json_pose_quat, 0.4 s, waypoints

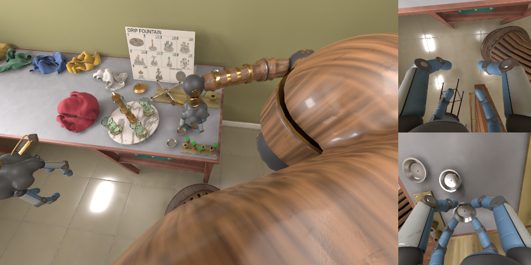R 447 -248 913, 0 0 -100, -11 -99 0, 51, tips 0 -35 179, 35 0 178, 0 36 178, -36 0 178. L 459 359 1050, 0 0 -100, 0 -100 0, 90, tips 0 55 179, 55 0 179, 0 -55 179, -55 0 179. Base. Camera 87 -36 1608, 39 -26 -88, -55 -83 0
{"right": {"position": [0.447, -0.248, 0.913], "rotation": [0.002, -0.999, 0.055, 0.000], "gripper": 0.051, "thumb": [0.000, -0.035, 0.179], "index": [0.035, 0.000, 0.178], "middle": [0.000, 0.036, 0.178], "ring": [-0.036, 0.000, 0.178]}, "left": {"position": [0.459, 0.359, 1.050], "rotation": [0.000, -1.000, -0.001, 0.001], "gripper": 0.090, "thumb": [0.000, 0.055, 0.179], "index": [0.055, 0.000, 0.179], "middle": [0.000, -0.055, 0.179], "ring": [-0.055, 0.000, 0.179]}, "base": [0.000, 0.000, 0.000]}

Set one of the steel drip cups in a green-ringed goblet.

{"right": {"position": [0.518, -0.200, 0.961], "rotation": [0.002, -0.994, 0.108, 0.002], "gripper": 0.037, "thumb": [0.000, -0.028, 0.176], "index": [0.025, 0.000, 0.174], "middle": [0.000, 0.026, 0.174], "ring": [-0.026, 0.000, 0.174]}, "left": {"position": [0.460, 0.360, 1.050], "index": [0.054, 0.000, 0.179], "middle": [0.000, -0.054, 0.179], "ring": [-0.054, 0.000, 0.179]}}
